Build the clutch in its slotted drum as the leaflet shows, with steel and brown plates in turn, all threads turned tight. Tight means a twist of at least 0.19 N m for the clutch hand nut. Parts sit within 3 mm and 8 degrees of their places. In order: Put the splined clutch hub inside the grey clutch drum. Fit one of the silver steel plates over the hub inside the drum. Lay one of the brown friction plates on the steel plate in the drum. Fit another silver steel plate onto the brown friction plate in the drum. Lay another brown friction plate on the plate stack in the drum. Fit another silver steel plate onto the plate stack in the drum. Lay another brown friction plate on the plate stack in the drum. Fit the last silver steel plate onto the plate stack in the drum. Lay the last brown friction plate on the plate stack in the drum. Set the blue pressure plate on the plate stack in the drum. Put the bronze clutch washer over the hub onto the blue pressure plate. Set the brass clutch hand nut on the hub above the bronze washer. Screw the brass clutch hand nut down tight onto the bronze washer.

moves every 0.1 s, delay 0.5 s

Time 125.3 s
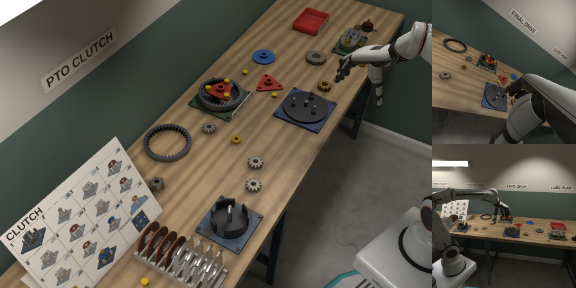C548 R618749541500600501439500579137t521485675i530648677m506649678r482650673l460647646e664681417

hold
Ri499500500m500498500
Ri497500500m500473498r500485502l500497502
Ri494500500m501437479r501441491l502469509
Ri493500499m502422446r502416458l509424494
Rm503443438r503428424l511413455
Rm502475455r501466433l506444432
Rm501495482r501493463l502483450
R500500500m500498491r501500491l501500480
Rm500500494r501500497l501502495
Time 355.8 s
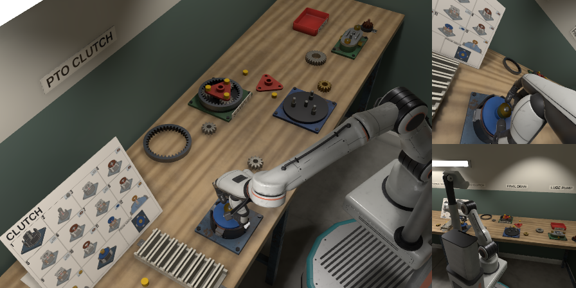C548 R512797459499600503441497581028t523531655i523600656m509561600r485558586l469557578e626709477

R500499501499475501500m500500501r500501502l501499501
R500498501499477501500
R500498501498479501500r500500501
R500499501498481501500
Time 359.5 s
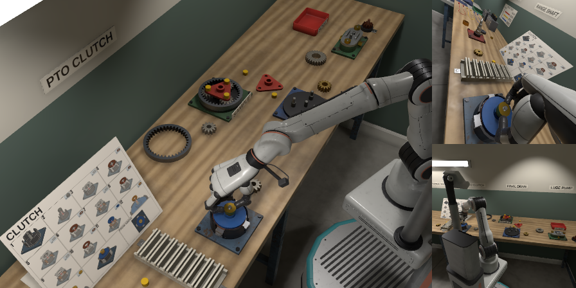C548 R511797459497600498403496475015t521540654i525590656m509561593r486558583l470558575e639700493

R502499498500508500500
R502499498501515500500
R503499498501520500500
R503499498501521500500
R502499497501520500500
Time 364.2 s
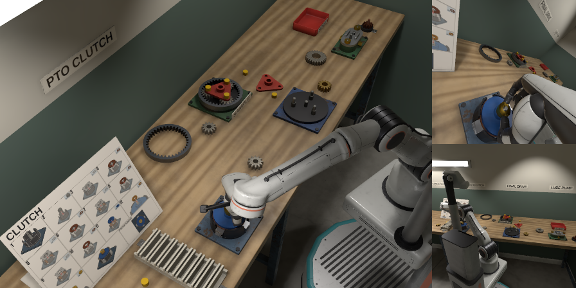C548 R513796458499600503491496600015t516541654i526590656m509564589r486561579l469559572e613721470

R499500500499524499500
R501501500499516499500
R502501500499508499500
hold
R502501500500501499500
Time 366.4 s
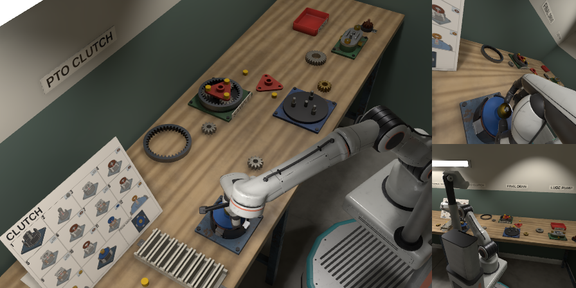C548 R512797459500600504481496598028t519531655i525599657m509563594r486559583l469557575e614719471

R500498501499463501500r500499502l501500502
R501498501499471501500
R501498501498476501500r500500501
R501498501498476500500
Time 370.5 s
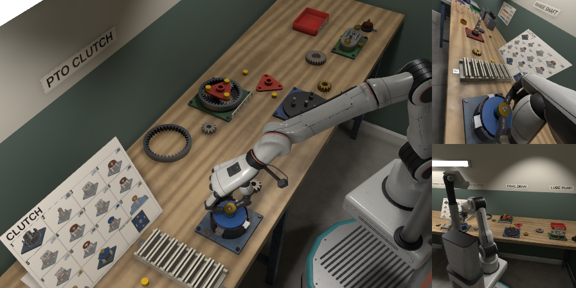C548 R511797459497600498403497477016t521539654i525590656m509562592r486558582l469558574e639700492

R502499498501508500500
R503500498500516500500
R503500498500520500500
R502499498501521500500t508515494r499501499
R502499497502520500500i501486494
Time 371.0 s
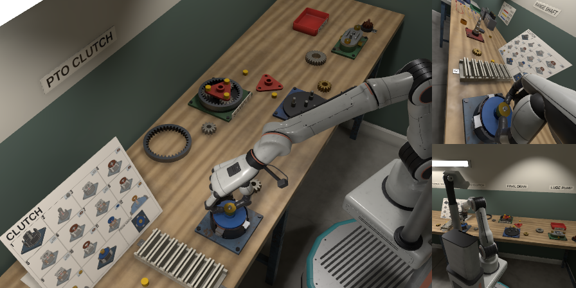C548 R511797459497600498403497477017t521539654i525590656m509564589r486560580l469560572e639700492

R502499498502518501500
R501499500501512501500
hold
R501499499
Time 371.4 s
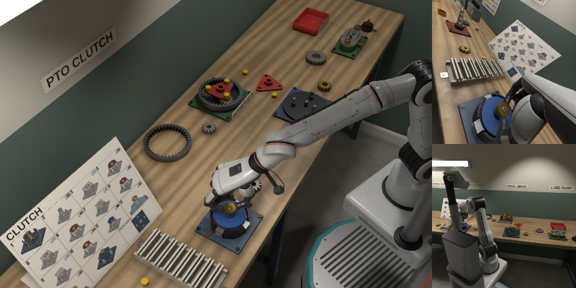C548 R511797459497600498400497499017t519539654i526590656m509564589r486560580l469560572e640700491

hold
hold
R501499498501509500500
R501499498501517500500
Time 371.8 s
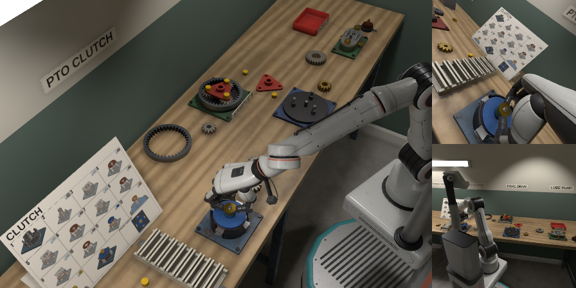C548 R511797459497600499402497519018t522538654i525590656m509564589r485561579l469560572e639701489

R501498498500520500500
R500498498500520500500
R500498497501520500500t508516495i502487495r500501500
R500498497501518499500
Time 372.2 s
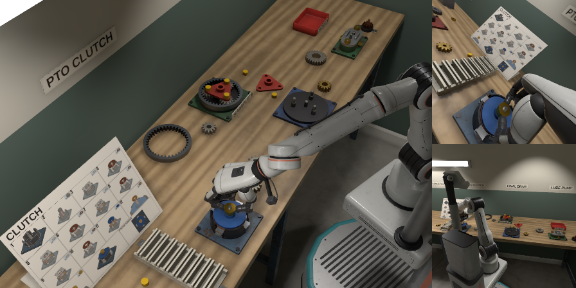C548 R511797459497600500402497521018t522538654i525590656m509564589r485561579l469560572e639701489

R501499498501511499500
R501499500501505499500
hold
hold
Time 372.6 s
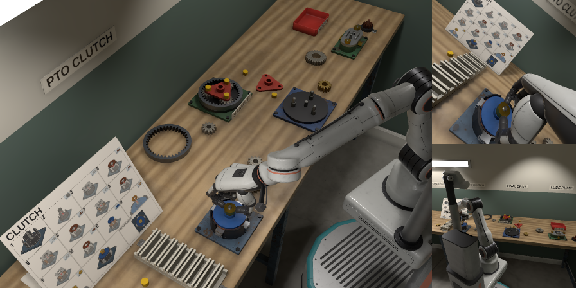C548 R512797459496600500412497548018t520538654i525590656m509564589r485561579l469560572e637702486

R501499500500501500500
hold
hold
R501499500500509500500
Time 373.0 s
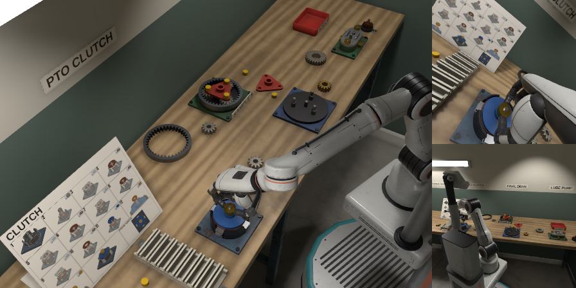C548 R512797459497600501419497559018t523538654i525590657m509564589r486561579l469560572e633704483

R501500500500517500500
R501500499500520500500
R500499498500520500500
R499499498501520499500
R499499498501518499500
R500500500501512499500
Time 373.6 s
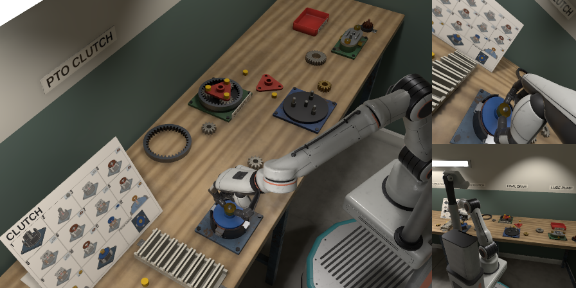C548 R512797459497600501425497566018t522538654i525590657m509564589r486561579l469560572e632704482

hold
hold
R501500501500501500500
hold
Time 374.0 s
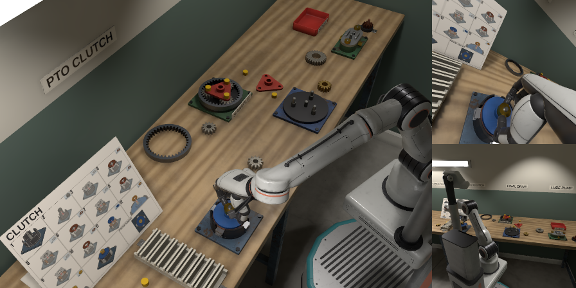C548 R512797458498600502446497584018t524539654i524590657m509564589r486561579l469560572e626709477

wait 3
R501500500500509500500
R501500500500517500500
R501500500500520500500
R502500500500521499500
R502500501500521499500
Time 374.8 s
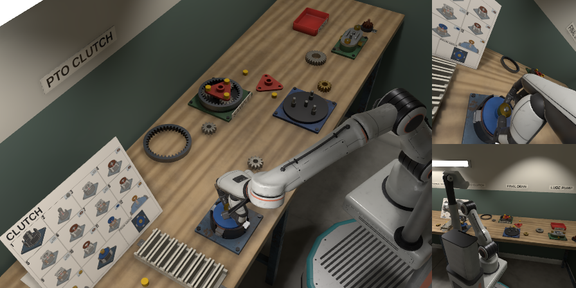C548 R512797458498600503452497587018t524539654i524590657m509564589r486561579l469560572e623711475

R502500500500518499500
R501500500500511500500
R501500501500505500500t503515495i503485493
R501500501
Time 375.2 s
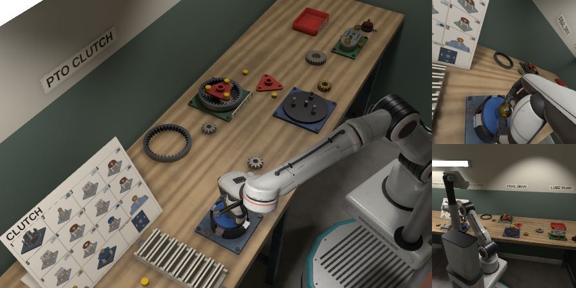C548 R512797458498600503469497595018t522539654i525591657m509564589r486561579l469560572e619715473

hold
hold
R501500500500511500500
R501500500500521500500
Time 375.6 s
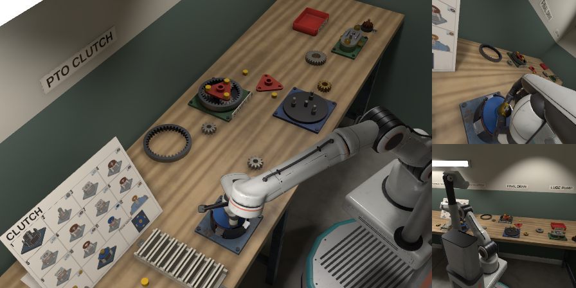C548 R512797458500600503492497600017t525539654i524591657m509564589r486561579l469560572e612722469

R501500500500524499500
R501500500500522499500
R501501500499515500500
R502501500499507500500
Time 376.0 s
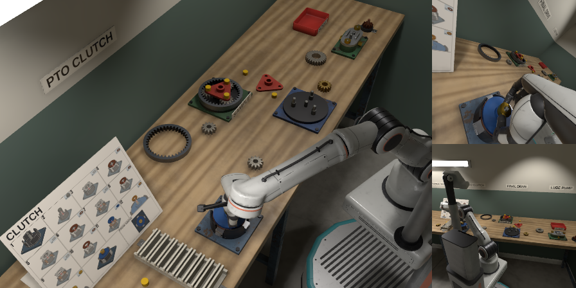C548 R512797458500600503495497600017t525539654i525591657m509564589r486561579l469560572e611722469

hold
hold
R504500499500501500500
hold
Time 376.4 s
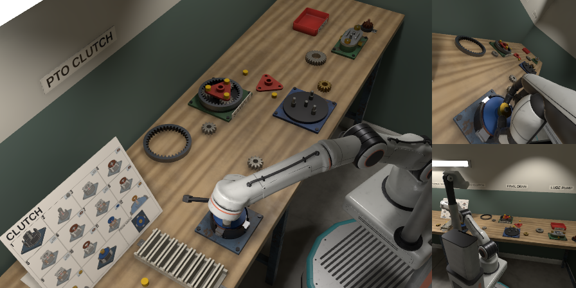C548 R511796458501600503527496596017t525539654i525591657m509564589r486561579l469560572e602734466

hold
R503500499500499500500t501507497i501493497
R503500499500498500500t499500500i500499500
R504500499500496500500t500499500i500501500
R503500500500494500500t500499500i500501500
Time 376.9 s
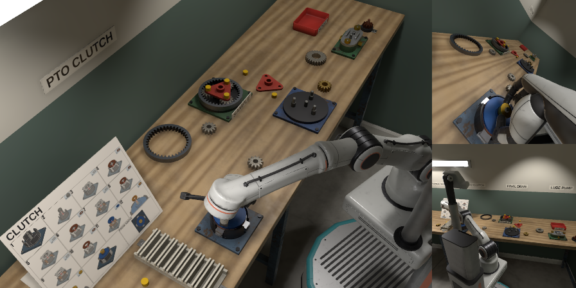C548 R512796458501600503530497595017t526539654i526590656m509564589r486561579l469560572e600737466

R503499500500486500500t500498500i500502500
R501498501500476501500t499497501i499502500
R501498501500469501500t497493502i498508500m500498506r500497504l501497503
R501498501500466501500t496493502m500497510r500496505l500498504
R501498500499465501500t498497499m500497511r500497510l501497508
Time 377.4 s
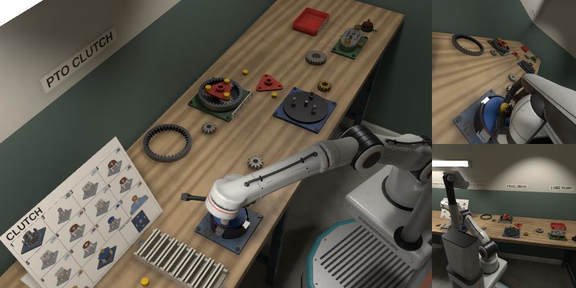C548 R512797458501600503526497596019t526538654i526592657m509564589r486561579l469560572e601736466

R500497500499462501500t499502499m500500509l500500505
R500497501499459502500m500501506r500499505l501499503
R500498501499457502500m500501504r500500503l501500502
R501498501499456501500r500500503l501500502
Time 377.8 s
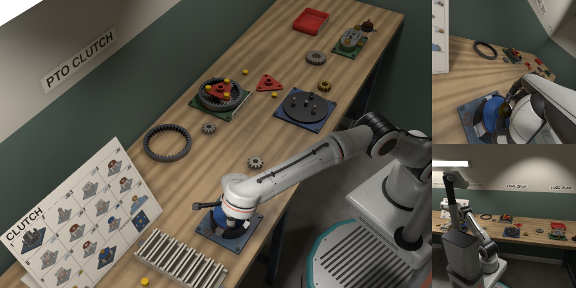C548 R512797459501600503495497600025t526534655i525595657m509564590r486561580l469559573e610723469

R501498501499457501500r500500503l501500502
R500498501498463502500m500500501r500500503l500500503
R500498500498472502500
R501498500499476501500r500500501l500499502
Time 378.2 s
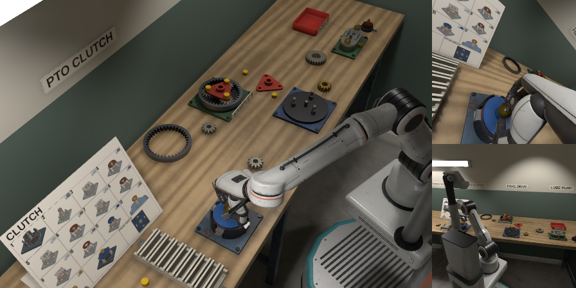C548 R512797459500600503442497581028t523532655i524601657m509562603r486557590l469557580e625709477

R501498501499477501500l501499501
R501498501498477501500
R500499500498478501500
R500499500499480501500
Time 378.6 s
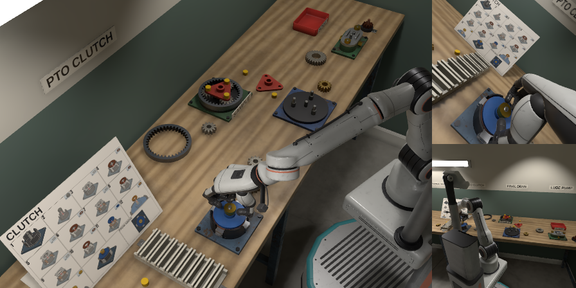C548 R511797459498600501405498532028t523533655i523601657m509562605r486557593l470556583e637702486

R500499501499481500500
R501498501498481500500
R501499501498481501500
R500498500499480501500
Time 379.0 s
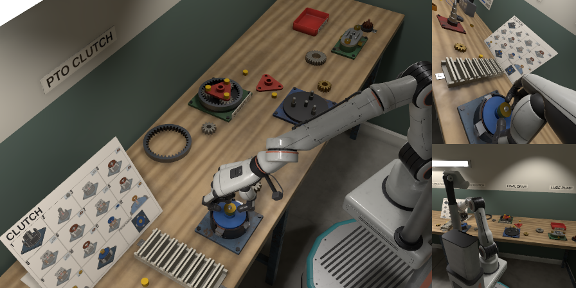C548 R511797458498600500400498498028t523533655i523601657m509562606r486557594l470555585e640700490

R500498500499478500500
R500498500498479500500
R500499500498487500500
R500499500499495500500
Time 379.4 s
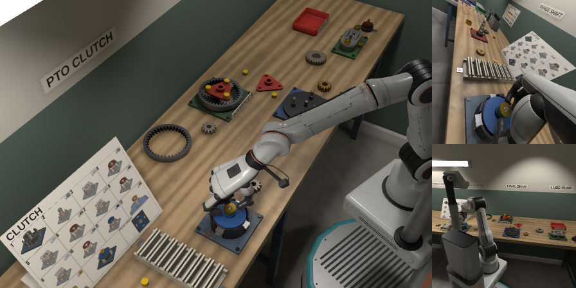C548 R511797458498600499405498469028t523533655i523601657m509562606r486557594l470555585e638701493

hold
hold
hold
R501498501500502501500t501506500i500497500
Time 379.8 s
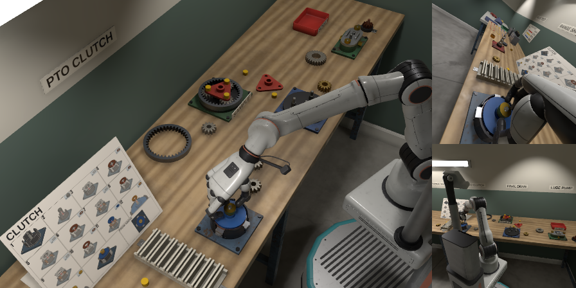C548 R511797458498600498419497441028t523533655i523601657m509562606r486557594l470555585e634702494

R502497501500505501500t501507500i500496500
R502498501500504501500i500496500
Rt500499500i501494500
Ri501494500
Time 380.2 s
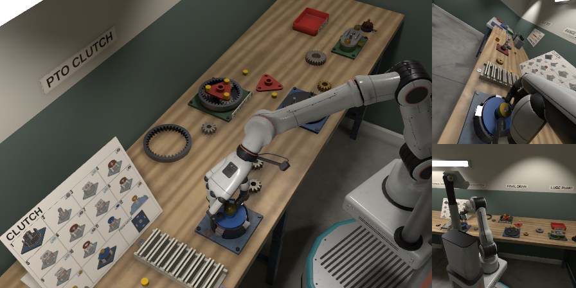C548 R511797458498600497422497438028t523533655i523601657m509562606r486557594l470555585e632703495

Ri501494500
Ri500499499
R501499500500501500500t501506498i501495497m500500498r500500498l500500498
R501499500500508500500t501512496i502489495m500499495r500500496l501500496
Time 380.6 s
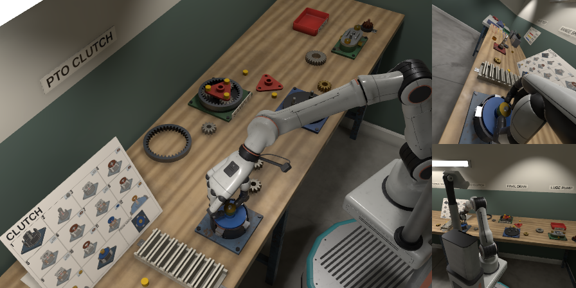C548 R511797458497600497419496442020t524538655i524597657m509562606r486557594l470555585e634702495

R502499501500515500500t501516494i502485493r500500496
R502499501501519500500m500500495r500500496l501501496
R502499501501520500500t503515495i502485494m500500495r500500496l501501496
R502498501501520500500r500500496
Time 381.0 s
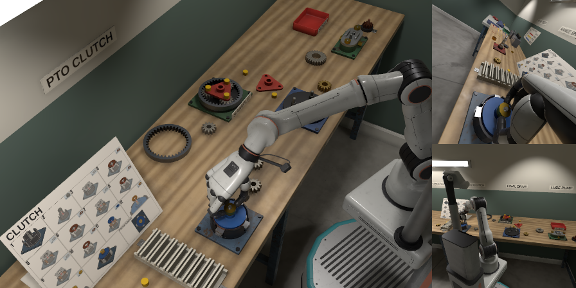C548 R511797458497600498419496442020t524536655i524593657m509562605r486557594l470555585e634702494

R501498502500518501500m500500496r500501496l500501497
R501499502500512501500t507515495m500500496r500501496l500501497
hold
Rm500500496r500501496l500501497
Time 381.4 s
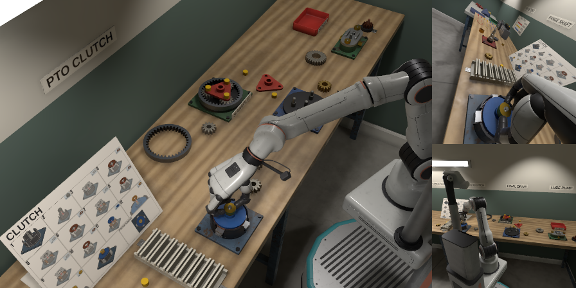C548 R511797458497600498408497461016t521539654i525591655m509562599r486557589l470556580e637701493

R502499499501501500500
Rm500501497r499501497l500501498
hold
Rt506515495m500502498r499502499l500501499
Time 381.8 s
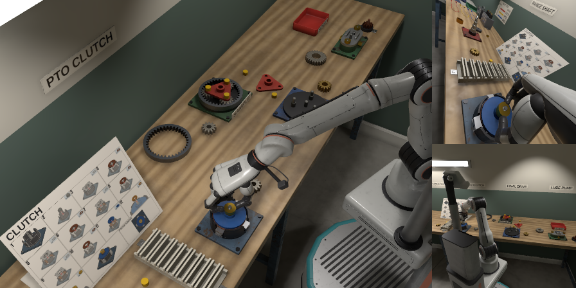C548 R511797459496600498402496481015t521539654i525590656m509562594r486557584l470557576e640700492

hold
R502499498500502500500
R502499498500508500500r500502499
R502499499500515500500
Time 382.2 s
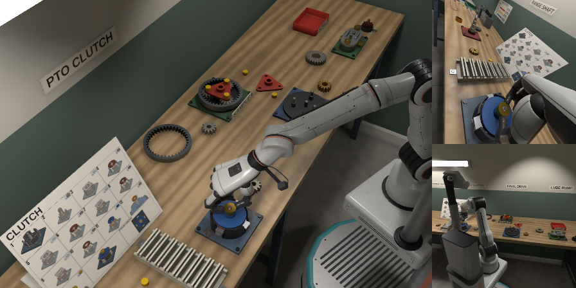C548 R511797459496600499402496481016t521539654i525590656m509562590r486558581l469558573e640700492

R502499499501520500500
R502499498501521500500
R502499498501520501500t509515495i502486495
R502499497501518501500
R501498495501512500500t506514495i502487494
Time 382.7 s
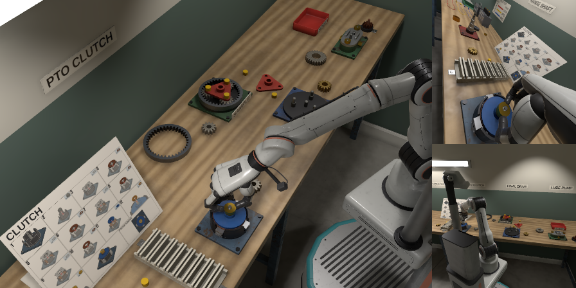C548 R511797459496600499401496486016t520539654i525590656m509564589r486560580l469559572e640700492

hold
hold
hold
hold
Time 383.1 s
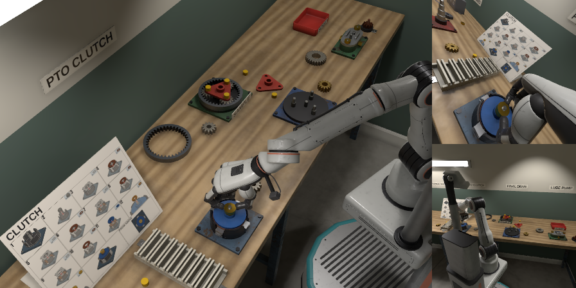C548 R511797460496600499401496514015t519540654i525589655m509564589r486561580l469559572e640700490

R501499497501508500500
R501499497501516500500
R501498496501520500500
R501498497501521500500
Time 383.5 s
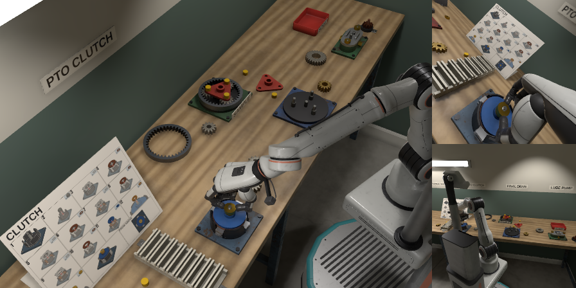C548 R511797460496600500403497524016t520540654i525589656m509564589r486561580l469559572e639701488

R501499497501520500500
R501499497501517500500
R500498496501511500500
R499498495501505500500
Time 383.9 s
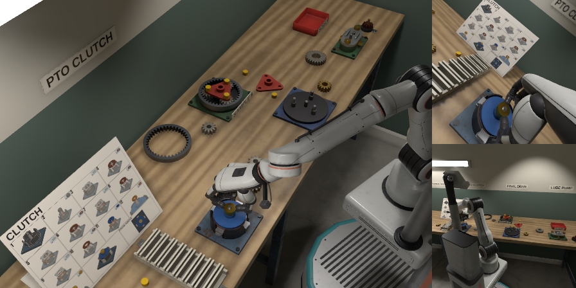C548 R512797460496600500408497539015t517540654i525589656m509564589r486561580l469559572e638701487

hold
hold
hold
R499498495500508500500
